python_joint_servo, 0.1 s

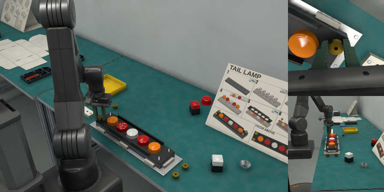R joints -47 24 120 0 36 -166, 313 174 60, 0 0 -100, -54 84 0, 25. Torso joints 410. Base. Camera -335 -735 902, 60 58 -55, 69 -73 -2
arm.servo_j([-0.817, 0.415, 2.096, 0.000, 0.630, -2.895])
arm.gripper.move(0.025)
torso.move(0.410)
base.move(0.000, 0.000, 0.000)

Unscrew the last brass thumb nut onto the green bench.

arm.servo_j([-0.819, 0.407, 2.094, 0.000, 0.641, -2.910])
arm.gripper.move(0.000)
